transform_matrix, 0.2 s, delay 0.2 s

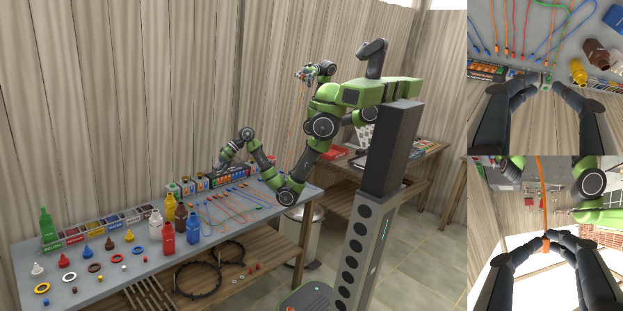R 382 11 718, -36 92 -18, -93 -36 0, 5, tips 0 -11 144, 12 10 146, -12 12 146. L 481 460 271, 43 12 -90, -20 98 3, 22, tips 0 20 145, 12 -19 147, -12 -19 147. Base. Camera -560 1295 902, 69 -62 -38, -65 -76 5
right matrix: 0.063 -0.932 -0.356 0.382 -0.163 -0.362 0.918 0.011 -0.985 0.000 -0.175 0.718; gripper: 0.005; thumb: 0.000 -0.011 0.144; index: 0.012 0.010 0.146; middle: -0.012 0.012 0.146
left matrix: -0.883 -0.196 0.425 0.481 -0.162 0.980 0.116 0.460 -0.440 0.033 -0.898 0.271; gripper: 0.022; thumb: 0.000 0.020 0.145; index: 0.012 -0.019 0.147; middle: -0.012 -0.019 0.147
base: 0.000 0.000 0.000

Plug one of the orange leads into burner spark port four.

right matrix: 0.043 -0.967 -0.253 0.390 -0.170 -0.256 0.952 -0.024 -0.985 0.002 -0.175 0.719; gripper: 0.000; thumb: 0.000 0.013 0.131; index: 0.012 -0.009 0.136; middle: -0.012 -0.009 0.136
left matrix: -0.884 -0.196 0.425 0.481 -0.161 0.980 0.117 0.460 -0.440 0.035 -0.898 0.271
